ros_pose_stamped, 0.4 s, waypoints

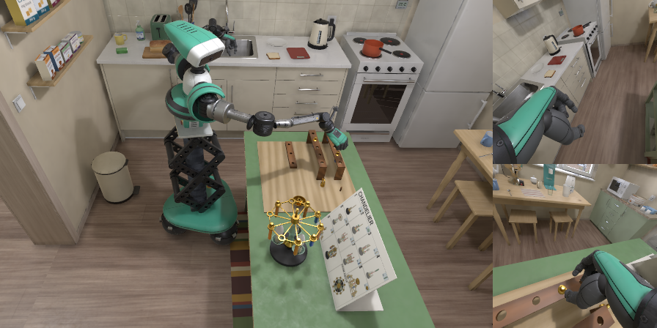R 701 -427 181, 28 19 -94, 53 -85 -1, 18, tips 15 24 125, 15 70 126, 6 44 74, -10 40 66, -21 39 59. L 327 405 380, 13 -23 -97, -87 -50 0, 16, tips 15 -25 124, 15 -69 126, 6 -43 74, -10 -40 66, -22 -39 59. Base. Camera -218 -1558 1278, 24 69 -68, 95 -29 4
right_pose: {position: {x: 0.7014, y: -0.4272, z: 0.1812}, orientation: {x: -0.948, y: -0.268, z: -0.164, w: 0.052}}
right_gripper: {position: 0.0183}
right_thumb: {thumb_x: 0.0151, thumb_y: 0.0236, thumb_z: 0.1246}
right_index: {index_x: 0.0151, index_y: 0.0703, index_z: 0.1257}
right_middle: {middle_x: 0.0063, middle_y: 0.0435, middle_z: 0.0742}
right_ring: {ring_x: -0.0098, ring_y: 0.0402, ring_z: 0.0661}
right_little: {little_x: -0.0210, little_y: 0.0388, little_z: 0.0594}
left_pose: {position: {x: 0.3272, y: 0.4046, z: 0.3797}, orientation: {x: 0.859, y: -0.495, z: 0.114, w: 0.066}}
left_gripper: {position: 0.0159}
left_thumb: {thumb_x: 0.0155, thumb_y: -0.0251, thumb_z: 0.1242}
left_index: {index_x: 0.0154, index_y: -0.0690, index_z: 0.1257}
left_middle: {middle_x: 0.0058, middle_y: -0.0431, middle_z: 0.0744}
left_ring: {ring_x: -0.0100, ring_y: -0.0401, ring_z: 0.0661}
left_little: {little_x: -0.0216, little_y: -0.0394, little_z: 0.0593}
base: {forward: 0.0000, left: 0.0000, turn_left: 0.000}

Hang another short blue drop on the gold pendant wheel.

right_pose: {position: {x: 0.7125, y: -0.4165, z: 0.1294}, orientation: {x: -0.948, y: -0.268, z: -0.161, w: 0.058}}
right_gripper: {position: 0.0181}
right_thumb: {thumb_x: 0.0150, thumb_y: 0.0238, thumb_z: 0.1246}
right_index: {index_x: 0.0147, index_y: 0.0692, index_z: 0.1256}
right_middle: {middle_x: 0.0064, middle_y: 0.0437, middle_z: 0.0739}
right_ring: {ring_x: -0.0099, ring_y: 0.0403, ring_z: 0.0663}
right_little: {little_x: -0.0213, little_y: 0.0395, little_z: 0.0590}
left_pose: {position: {x: 0.3271, y: 0.4046, z: 0.3797}, orientation: {x: 0.859, y: -0.495, z: 0.114, w: 0.066}}
left_gripper: {position: 0.0162}
left_thumb: {thumb_x: 0.0152, thumb_y: -0.0245, thumb_z: 0.1242}
left_index: {index_x: 0.0147, index_y: -0.0689, index_z: 0.1252}
left_middle: {middle_x: 0.0057, middle_y: -0.0432, middle_z: 0.0746}
left_ring: {ring_x: -0.0101, ring_y: -0.0400, ring_z: 0.0661}
left_little: {little_x: -0.0215, little_y: -0.0395, little_z: 0.0594}
base: {forward: 0.0000, left: -0.0001, turn_left: 0.000}
